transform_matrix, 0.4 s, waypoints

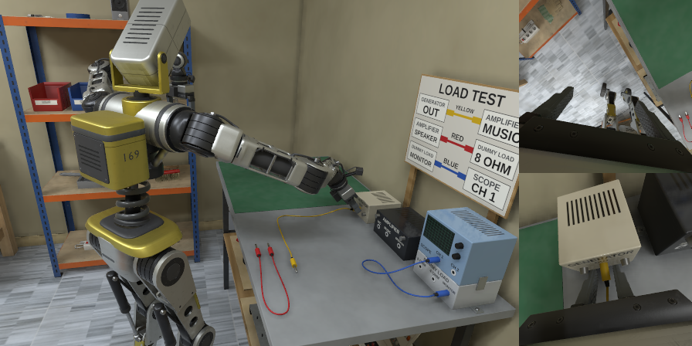R 613 -432 41, 45 -40 -80, -66 -75 0, 28. L 393 247 322, 0 0 -100, 0 -100 0, 110. Base. Camera -534 -801 630, 76 54 -37, 59 -81 3
right matrix: 0.594 -0.664 0.455 0.613 -0.529 -0.748 -0.401 -0.432 0.606 -0.002 -0.795 0.041; gripper: 0.028
left matrix: 1.000 0.001 0.000 0.393 0.001 -1.000 0.000 0.247 0.000 0.000 -1.000 0.322; gripper: 0.110
base: 0.000 0.000 0.000

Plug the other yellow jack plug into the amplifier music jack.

right matrix: 0.573 -0.690 0.442 0.577 -0.554 -0.724 -0.411 -0.409 0.604 -0.009 -0.797 0.055
